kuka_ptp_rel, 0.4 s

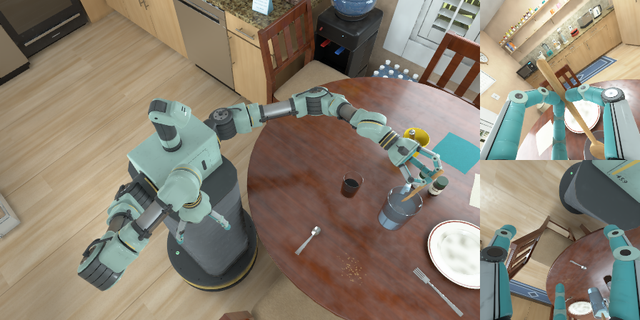R joints 133 32 -79 110 -92 134 129, 310 -121 1273, 0 0 -100, 0 100 0, 142, tips 0 -82 147, 71 41 147, -71 41 147. L joints 97 58 -70 79 -132 45 -81, 738 429 1310, 99 -7 -15, -9 -99 -11, 5, tips 0 17 132, 6 -5 133, -4 -5 133. Torso joints 367. Camera 720 -264 2221, -42 33 -84, 71 70 -8

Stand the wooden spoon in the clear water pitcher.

R: PTP_REL {A1 0.00, A2 0.06, A3 0.00, A4 0.03, A5 0.00, A6 0.00, A7 -0.03}
L: PTP_REL {A1 -7.47, A2 -0.23, A3 -1.35, A4 2.01, A5 -6.72, A6 -2.52, A7 4.46}
L: GRIP(6.5)
